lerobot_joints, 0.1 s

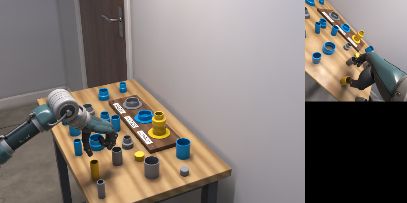R joints -32 48 53 118 67 -78 -8, 350 -476 93, 1 0 -100, 100 0 1, 48, tips 15 15 124, 24 78 125, 7 79 125, -10 40 66, -22 39 60. Torso joints 632. Base. Camera -139 -1386 796, 54 70 -47, 79 -61 -1
{"j1.pos": -32.4, "j2.pos": 48.0, "j3.pos": 52.7, "j4.pos": 117.7, "j5.pos": 67.3, "j6.pos": -77.5, "j7.pos": -7.6, "grip.pos": 50, "thumb_x.pos": 14.7, "thumb_y.pos": 15.2, "thumb_z.pos": 124.1, "index_x.pos": 23.9, "index_y.pos": 77.8, "index_z.pos": 124.9, "middle_x.pos": 6.8, "middle_y.pos": 78.6, "middle_z.pos": 125.4, "ring_x.pos": -9.8, "ring_y.pos": 40.4, "ring_z.pos": 66.1, "little_x.pos": -21.6, "little_y.pos": 39.4, "little_z.pos": 59.6, "t1.pos": 632.3, "forward.pos": 0.0, "left.pos": 0.0, "turn_left.pos": 0.0}

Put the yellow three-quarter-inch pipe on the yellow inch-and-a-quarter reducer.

{"j1.pos": -34.9, "j2.pos": 44.6, "j3.pos": 56.3, "j4.pos": 119.0, "j5.pos": 68.3, "j6.pos": -78.7, "j7.pos": -10.9, "grip.pos": 50, "thumb_x.pos": 14.7, "thumb_y.pos": 15.0, "thumb_z.pos": 124.1, "index_x.pos": 23.9, "index_y.pos": 78.0, "index_z.pos": 124.9, "middle_x.pos": 6.7, "middle_y.pos": 78.7, "middle_z.pos": 125.4, "ring_x.pos": -9.8, "ring_y.pos": 40.4, "ring_z.pos": 66.3, "little_x.pos": -21.4, "little_y.pos": 39.5, "little_z.pos": 59.6, "t1.pos": 632.4, "forward.pos": 0.0, "left.pos": 0.0, "turn_left.pos": 0.0}
